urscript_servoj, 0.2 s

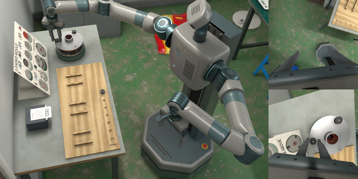R joints 66 73 -50 61 -104 101 -59, 528 -765 125, 0 0 -100, -68 73 0, 39. L joints 105 55 -78 122 -69 106 -110, 470 282 294, 0 0 -100, 0 -100 0, 128. Torso joints 677. Base. Camera 1098 757 1608, -39 -47 -79, -80 60 3
servoj([1.1474, 1.2785, -0.8778, 1.0702, -1.8198, 1.7570, -1.0280]) # right
rq_move(177) # right
servoj([1.8339, 0.9657, -1.3546, 2.1231, -1.2066, 1.8517, -1.9161]) # left
rq_move(0) # left
set_torso([0.677])
set_base([0.000, 0.000, 0.0000])

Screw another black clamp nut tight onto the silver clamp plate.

servoj([1.1592, 1.2802, -0.8960, 1.0712, -1.8117, 1.7531, -1.4614]) # right
set_base([0.000, 0.000, 0.0003])
